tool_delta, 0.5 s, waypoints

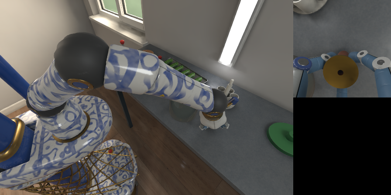R 235 537 307, 32 91 26, -3 29 -96, 22, tips 0 -19 146, 18 11 146, -15 8 146. Base. Camera 572, -6 75 66, 100 9 0

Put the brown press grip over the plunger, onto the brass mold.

R510491471500500500485t500510495i487491494m513494494 B500500500
